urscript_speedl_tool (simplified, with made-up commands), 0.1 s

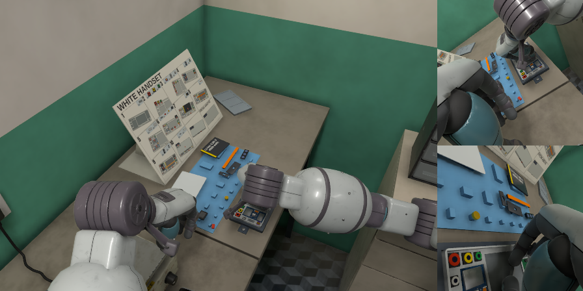R 121 770 661, 37 91 19, -32 -7 95, 7, tips 24 37 133, 27 75 135, 9 54 81. L -84 632 424, 0 100 0, -45 0 -89, 30, tips 21 -33 153, 30 -83 155, 6 -83 154. Base. Camera 786, 0 66 75, 100 0 0

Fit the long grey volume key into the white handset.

right: speedl(in_tool([0.006, -0.004, 0.011, 0.00, 0.00, 0.00]), a=5)
right: rq_move(255)
right: set_thumb([0.000, 0.000, 0.000])
right: set_index([0.000, 0.000, 0.000])
right: set_middle([0.000, 0.000, 0.000])
left: speedl(in_tool([0.000, 0.000, 0.000, 0.00, 0.00, 0.00]), a=5)
left: rq_move(190)
left: set_thumb([0.000, 0.000, 0.000])
left: set_index([0.000, 0.000, 0.000])
left: set_middle([0.000, 0.000, 0.000])
set_base([0.000, 0.000, 0.00])
